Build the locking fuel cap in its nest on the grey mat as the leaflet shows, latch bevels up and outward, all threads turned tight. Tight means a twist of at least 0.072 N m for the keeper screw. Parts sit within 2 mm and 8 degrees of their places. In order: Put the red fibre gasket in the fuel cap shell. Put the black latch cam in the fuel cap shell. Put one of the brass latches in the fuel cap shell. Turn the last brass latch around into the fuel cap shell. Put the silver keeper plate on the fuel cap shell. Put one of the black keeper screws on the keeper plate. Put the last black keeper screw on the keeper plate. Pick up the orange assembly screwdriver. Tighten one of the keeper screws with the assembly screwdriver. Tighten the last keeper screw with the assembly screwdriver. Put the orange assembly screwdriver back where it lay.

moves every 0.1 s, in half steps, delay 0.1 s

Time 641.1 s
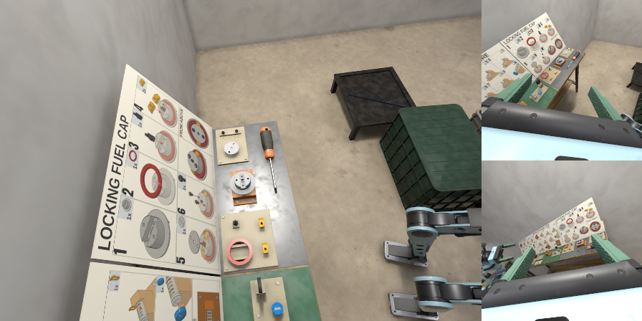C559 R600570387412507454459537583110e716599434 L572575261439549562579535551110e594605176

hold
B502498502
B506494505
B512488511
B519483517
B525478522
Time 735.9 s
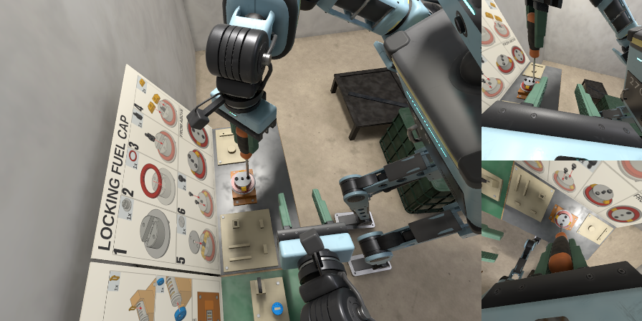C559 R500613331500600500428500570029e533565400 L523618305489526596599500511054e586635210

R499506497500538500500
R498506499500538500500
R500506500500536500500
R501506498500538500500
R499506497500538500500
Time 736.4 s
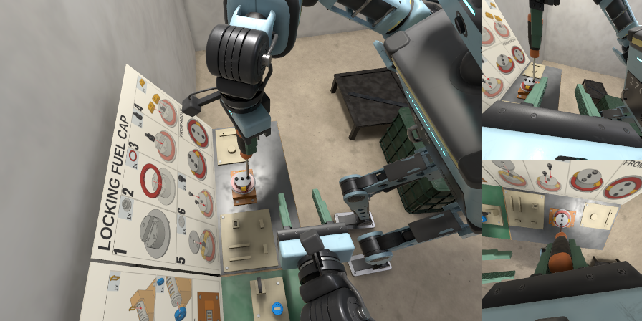C559 R500613330500600500460500592029e534563400 L523618305489526596599500511054e586635210

R499506497500538500500
R499506497500536500500
R499506497500536500500
R498506499500542500500
R499506497500568500500e509484494
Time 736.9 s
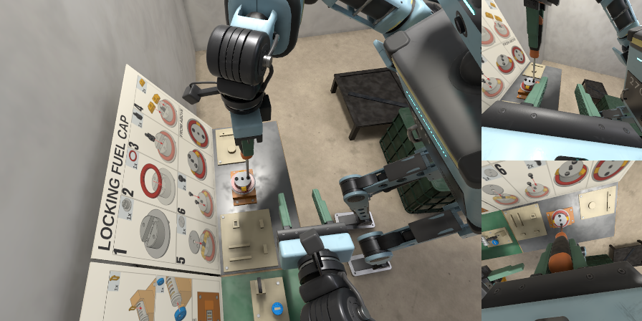C559 R500613330500600500494500600029e535562399 L523618305489526596599500511054e586635210

R498506496500596500500
R498506496500608500500
R498506496500612500500
R498506496500612500500e517478482
R497504498501602498500
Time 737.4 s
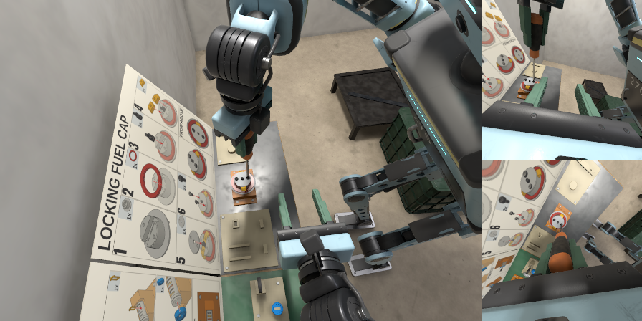C559 R500613329500600500567500575029e538557397 L523618305489526596599500511054e586635210

R498498499501552498500e503496495
R500494500500496500500e487516508
R502492501500444500500e476534518
R502496504500410500500
R502498504500396500500
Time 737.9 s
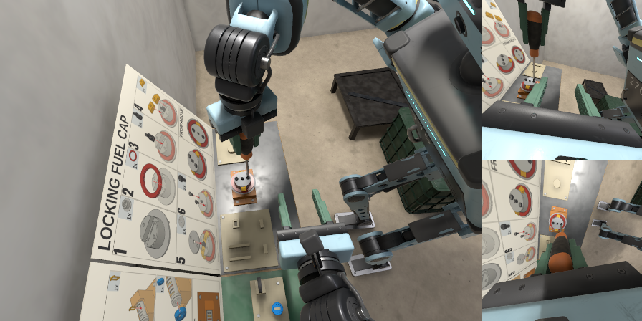C559 R500612329500600500583500556029e537559397 L523618305489526596599500511054e586635210

R503500502500394500500
R501500503500394500500
R499500504500398500500
R501500503500424500500
R501500503500450500500
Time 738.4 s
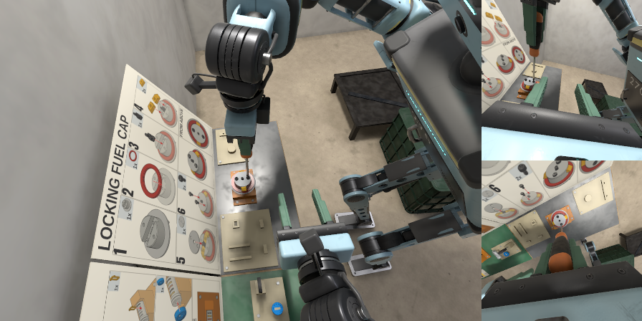C559 R500612330500600500493500600029e533566400 L523618305489526596599500511054e586635210

R500500500500462500500
R500500500500464500500
R500500500500464500500
R499500502500466500500
R499500502500466500500
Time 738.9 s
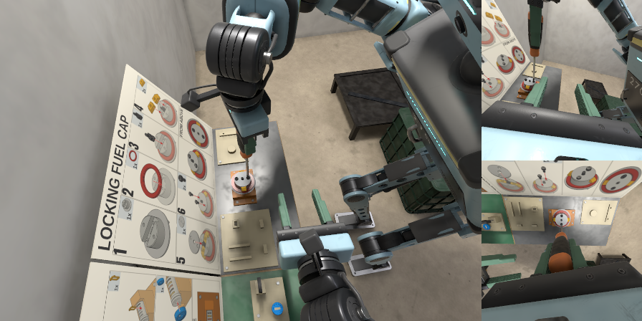C559 R500612330500600500458500591029e532567400 L523618305489526596599500511054e586635210

R499500502500464500500
R499500502500466500500e501500503
R499500502500466500500
R500498500500466500500
R499500502500460500500
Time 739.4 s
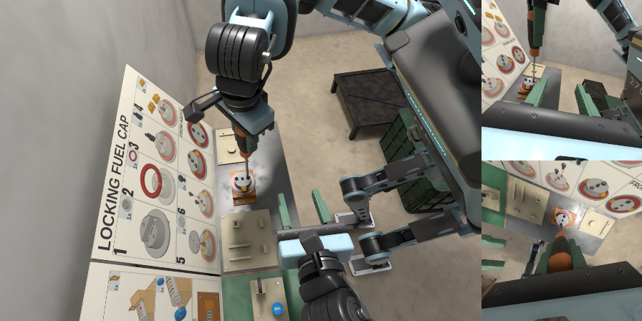C559 R500612331500600500431500572029e531568400 L523618305489526596599500511054e586635210

R499500502500434500500e499502502
R496500502500408500500
R497498501500396500500
R497500501500394500500
R496500499500394500500e497510498
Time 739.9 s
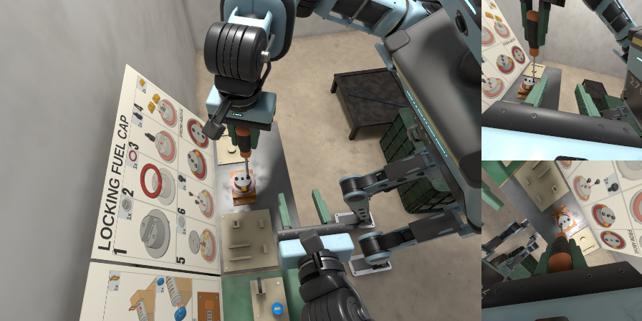C559 R499612331500600500400500506029e530571400 L523618305489526596599500511054e586635210

R496500499500394500500
R497498498500392500500
R497500498500394500500
R497502498500394500500
R498500496500394500500
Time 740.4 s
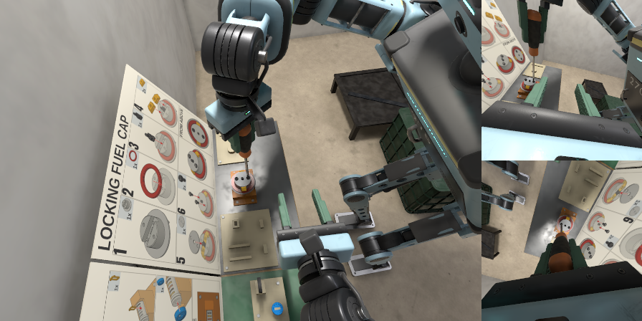C559 R498612330500600500441500419029e529575399 L523618305489526596599500511054e586635210

R501500496500394500500
R501500496500394500500e497506493
R501500496500392500500
R502500497500400500500
R501506498500438500500
